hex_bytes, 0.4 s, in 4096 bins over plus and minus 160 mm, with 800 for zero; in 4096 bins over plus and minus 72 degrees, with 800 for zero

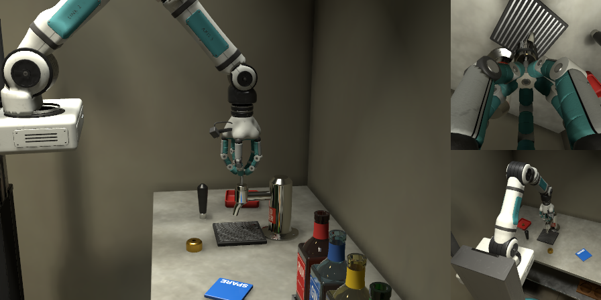R 44 427 1396, 0 100 0, 21 0 98, 19, tips 0 -16 146, 16 -5 146, 11 14 147, -10 15 147, -17 -5 146. Camera 623, 0 26 97, 100 0 0

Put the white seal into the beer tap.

8017FD871800800800F9F800800800800800800800800800800800800800800800
